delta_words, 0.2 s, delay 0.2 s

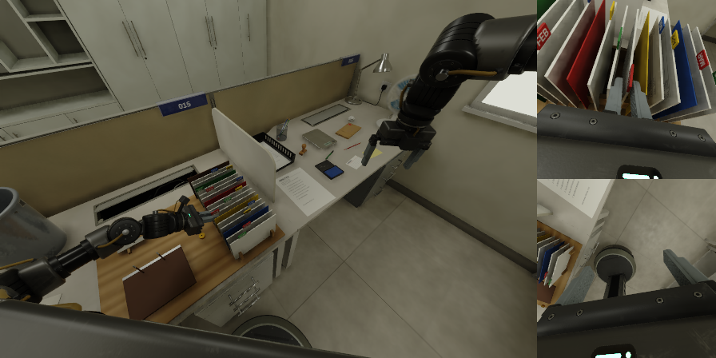R 347 348 399, 0 100 0, 99 0 -12, 110. L -221 629 396, 68 53 51, 61 0 -80, 14. Base. Camera 776, 0 72 69, 100 0 0

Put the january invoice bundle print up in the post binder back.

R right 0 L up 1 close 14 B500500500
